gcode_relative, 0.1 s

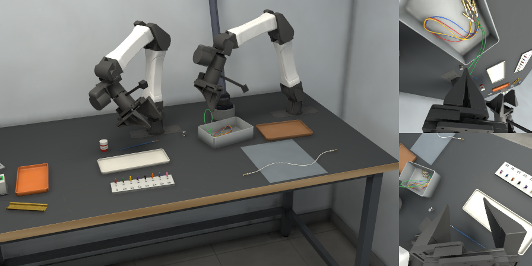R 260 -347 942, 39 54 -74, 74 -66 -9, 75. L 174 -101 916, 8 -39 -92, 77 -57 30, 0. Camera 1885 -661 1673, -87 26 -43, 29 96 -2

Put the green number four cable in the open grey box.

T2 G91 G1 X0.5 Y16.4 Z-17.3 A3.6 B0.0 C-9.4 S0.0
